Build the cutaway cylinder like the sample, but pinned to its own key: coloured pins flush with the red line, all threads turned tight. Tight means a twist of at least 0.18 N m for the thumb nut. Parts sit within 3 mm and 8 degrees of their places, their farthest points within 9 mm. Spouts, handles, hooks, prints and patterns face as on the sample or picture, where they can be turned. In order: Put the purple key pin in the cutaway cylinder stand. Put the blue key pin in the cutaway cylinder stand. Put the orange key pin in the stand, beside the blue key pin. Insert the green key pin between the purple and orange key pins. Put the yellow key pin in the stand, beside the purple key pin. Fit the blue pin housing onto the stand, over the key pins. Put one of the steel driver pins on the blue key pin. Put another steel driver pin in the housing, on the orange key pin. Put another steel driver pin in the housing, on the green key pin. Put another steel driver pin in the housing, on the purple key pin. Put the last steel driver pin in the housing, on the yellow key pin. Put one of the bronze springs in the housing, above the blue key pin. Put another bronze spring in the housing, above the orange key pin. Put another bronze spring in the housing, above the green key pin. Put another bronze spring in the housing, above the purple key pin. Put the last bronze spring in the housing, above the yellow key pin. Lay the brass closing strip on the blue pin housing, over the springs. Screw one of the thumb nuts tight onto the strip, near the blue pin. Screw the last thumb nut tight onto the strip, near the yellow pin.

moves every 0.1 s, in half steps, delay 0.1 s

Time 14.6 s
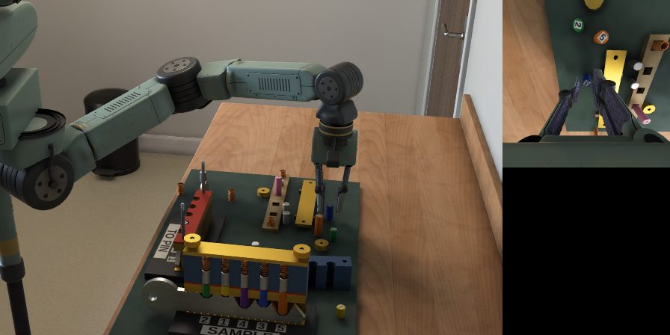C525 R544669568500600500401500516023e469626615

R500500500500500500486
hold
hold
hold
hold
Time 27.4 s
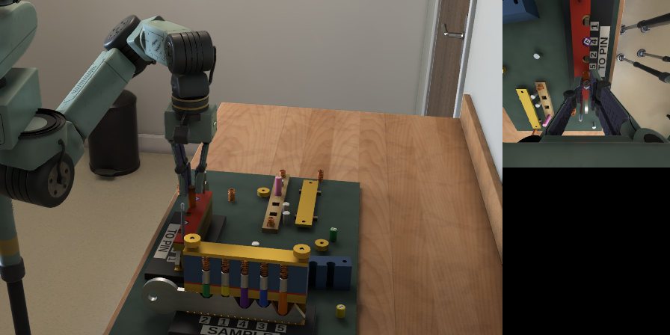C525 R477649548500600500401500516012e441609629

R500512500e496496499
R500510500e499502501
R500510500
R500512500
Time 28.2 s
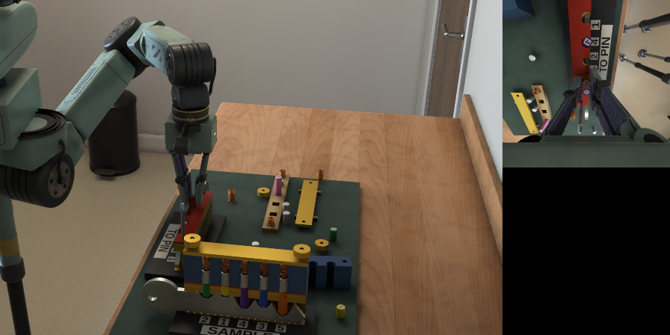C525 R477654548500600500401500516012e441610629

R500510500
hold
R500502500500500500511
hold
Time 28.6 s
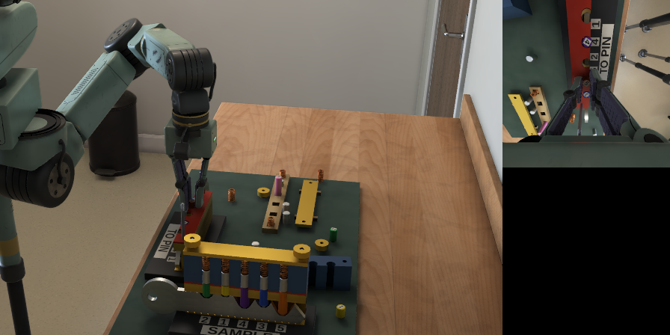C525 R477656548500600500401500516012e441611630

hold
hold
hold
hold
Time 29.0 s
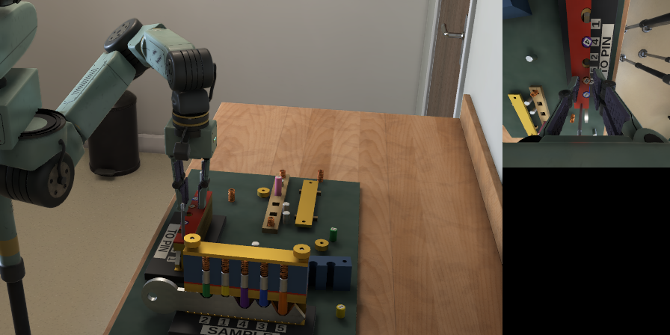C525 R477657548500600500401500516023e441611630

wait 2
R500490500
R504480499
R520478500
R540484500
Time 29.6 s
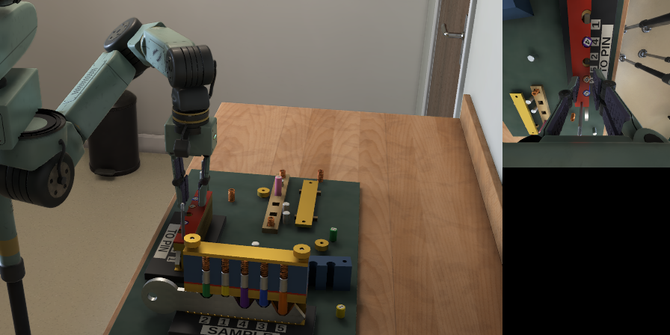C525 R477654548500600500401500516023e441610629

R562490500
R582494501
R596502501
R603508499
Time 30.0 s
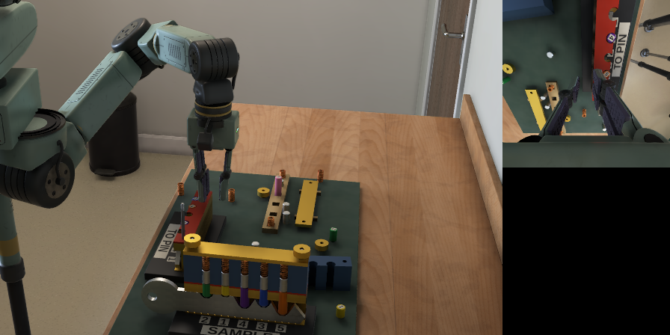C525 R489652548500600500401500516023e447610626

R603512499
R606514499
R605516501
R606518499
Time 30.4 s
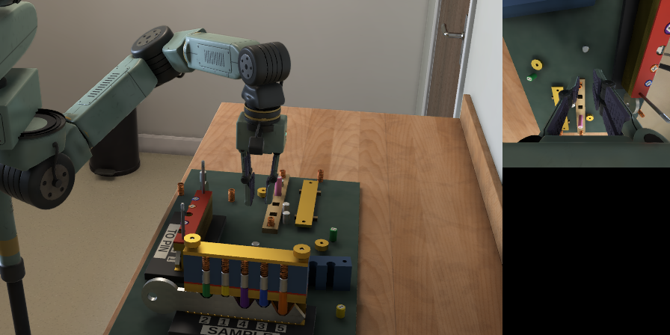C525 R510654548499600500401499516023e458612619

R602522498
R598526496
R586528496
R572530496
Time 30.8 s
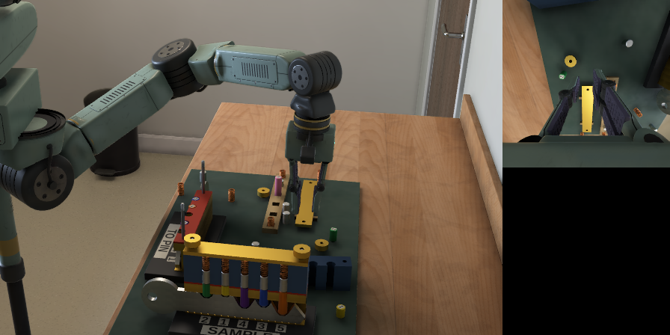C525 R532658547499600500401499516023e469616609

R551530500
R528526503
R511518506
R503512503
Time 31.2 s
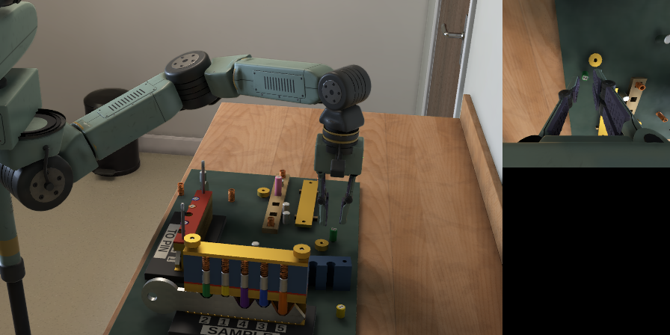C525 R543664547499600500401499516023e475620604

R500506503
hold
R500500500
hold
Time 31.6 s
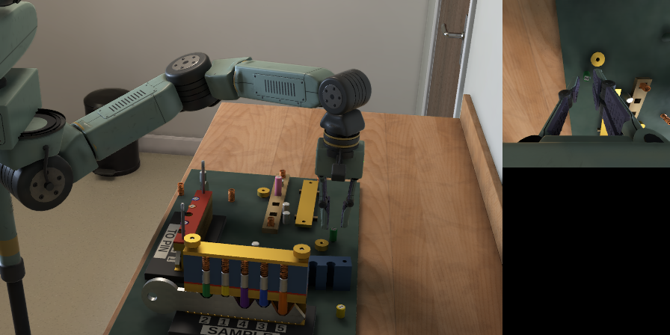C525 R543666548500600500401500516023e475620604

hold
R500508500
R500514500
R500520500
R500520500
R500516500
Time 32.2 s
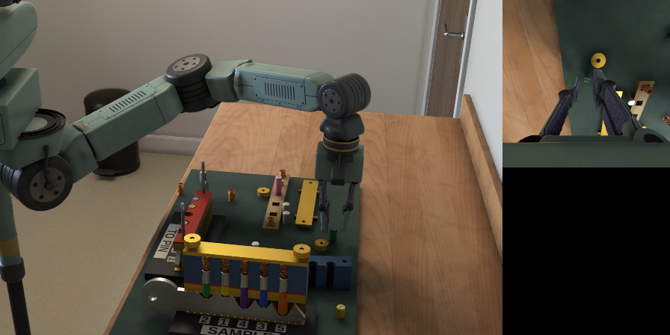C525 R543668548500600500401500516023e475622605

R500510500
R500506500
hold
hold
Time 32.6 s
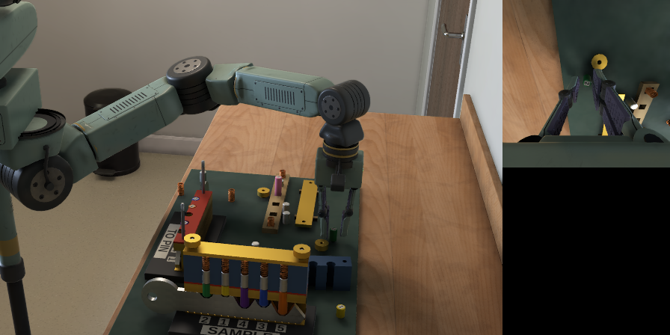C525 R543671548500600500401500516023e475623605

R499500501500500500486
hold
hold
hold
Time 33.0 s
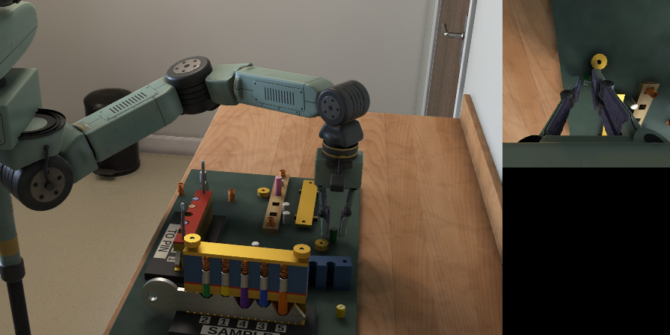C525 R543671548500600500401500516016e475623606

hold
R500500500500500500495
R500500500500500500495
hold
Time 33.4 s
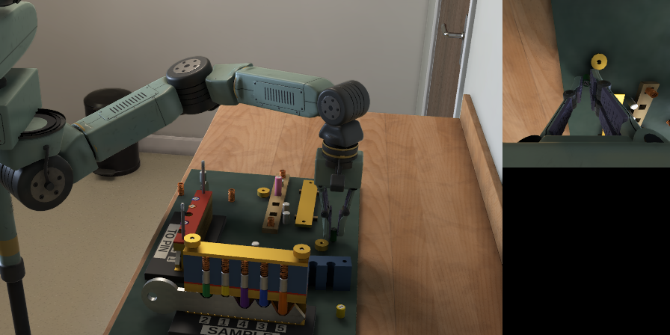C525 R543671548500600500401500516012e475623606

R500496500
R500486500
R496474499
R480462497
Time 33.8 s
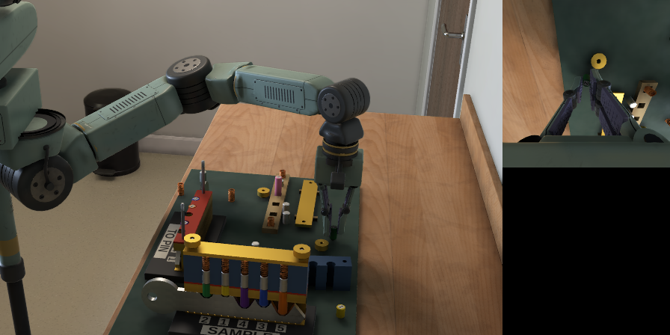C525 R543669548500600500401500516012e475622605

R460452494
R436450493
R415452491
R404460491e453462532
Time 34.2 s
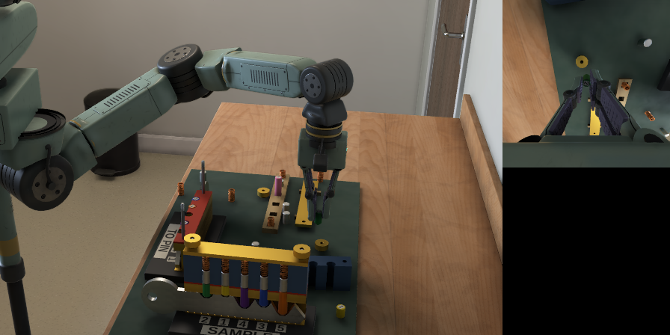C525 R533659547501600500401501516012e471617608

R401464488e453466529
R397468487
R395470488
R395476488e469496528
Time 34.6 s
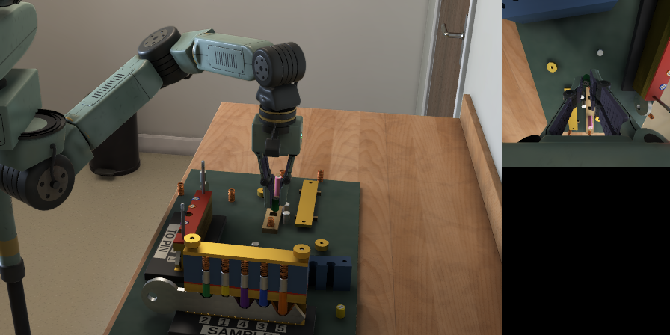C525 R512652544501600500401501516012e461610615

R394478487e480512528
R393484488e479508524
R397488489
R405494490
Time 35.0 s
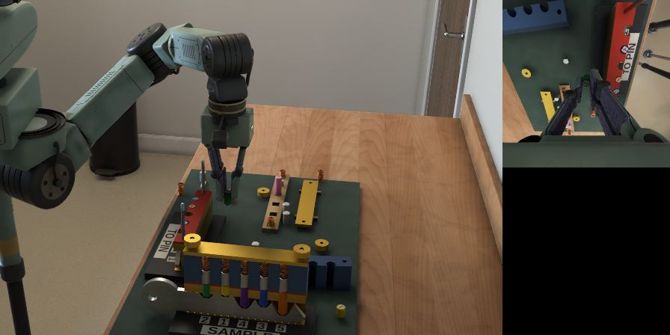C525 R491648542501600500401501516012e455610621

R424500491
R451510493
R472516494
R487516499
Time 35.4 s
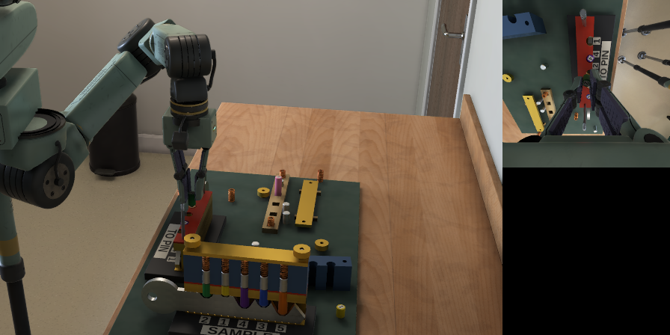C525 R477649540501600500401501516012e449609624

R497512500
hold
hold
hold
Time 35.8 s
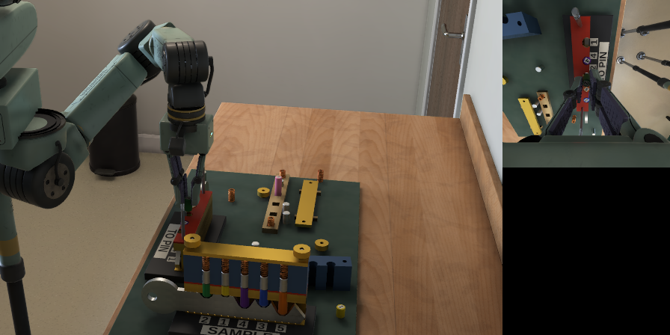C525 R476651540500600500401500516012e449610624

R500502500
R500506500
R499510501
R499510501
R501510501
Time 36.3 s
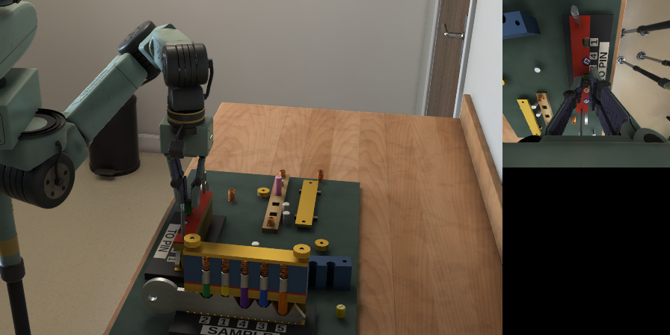C525 R476652540500600500401500516012e449610625

R501510501
R500510500
R500510500
R500510500
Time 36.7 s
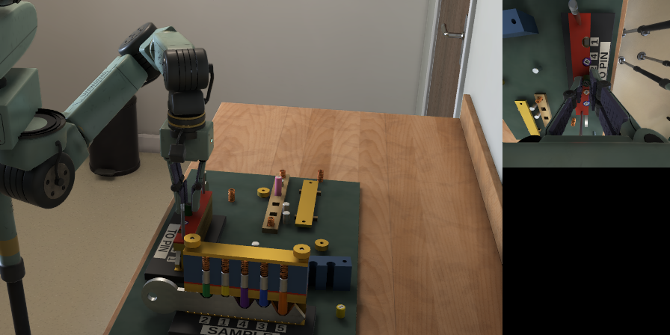C525 R476654540500600500401500516012e450611625

R500510500
R500508500
R500506500
R500502500500498500511
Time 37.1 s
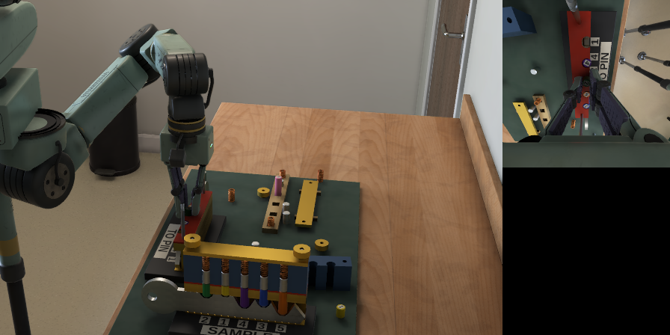C525 R476656540500600500401500516012e450612625

hold
R500500500500500500500
hold
hold
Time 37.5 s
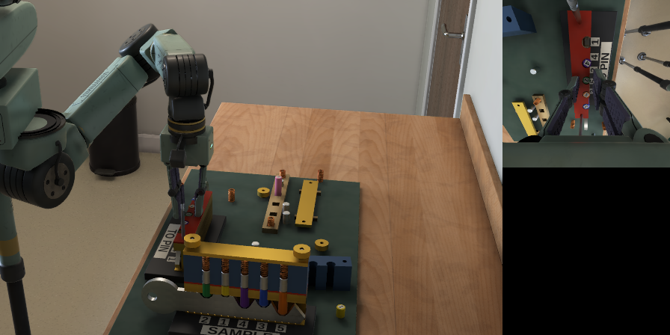C525 R476656540500600500401500515023e450612625

hold
R501488499
R506478497
R521476493
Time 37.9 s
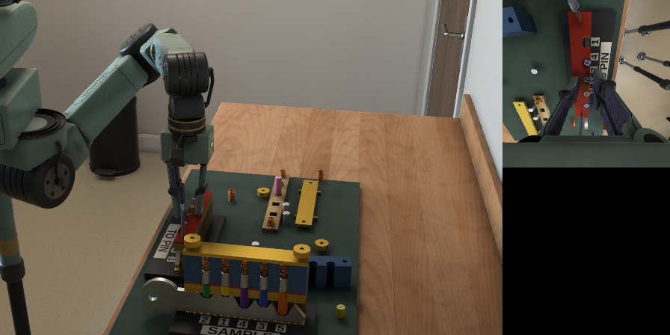C525 R476655540500600500401500515023e450612625

R541480485
R567486474
R584494465
R595500457
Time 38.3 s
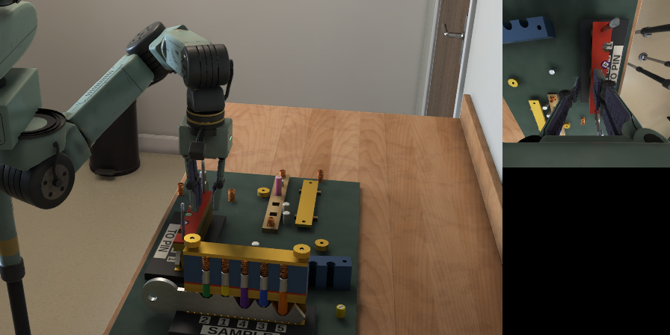C525 R486651536499600500401500515023e454610620

R598506451
R595510445
R594512441
R591516436
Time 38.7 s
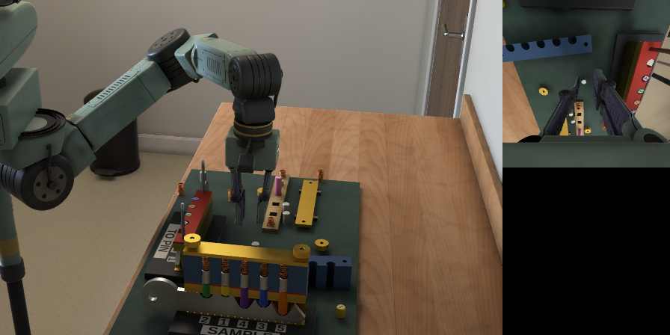C525 R503652528499600500401499515023e466609608

R585518433
R582520427
R578522423
R573526417
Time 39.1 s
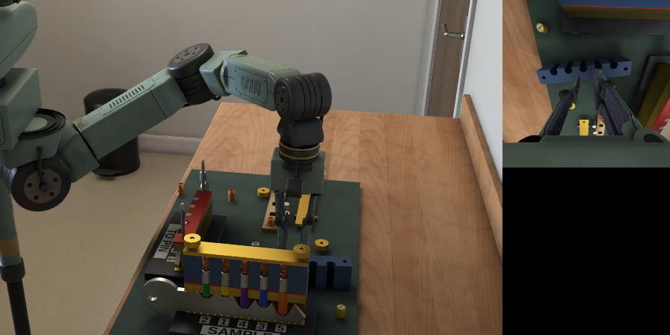C525 R523656512499600500401499515023e478612591

R567528414
R557530421
R549530430
R533530451
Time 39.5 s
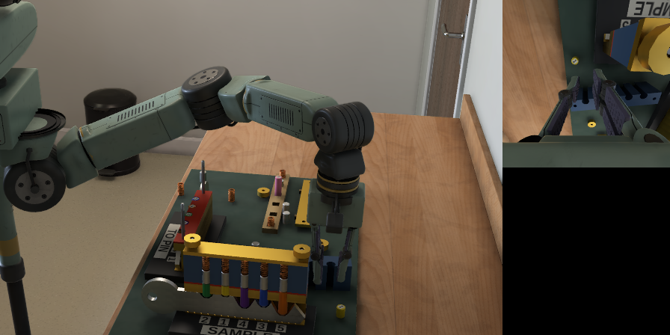C525 R535661497499600500401499515023e486616570

R519528473
R509520494
R503512500
R501506501
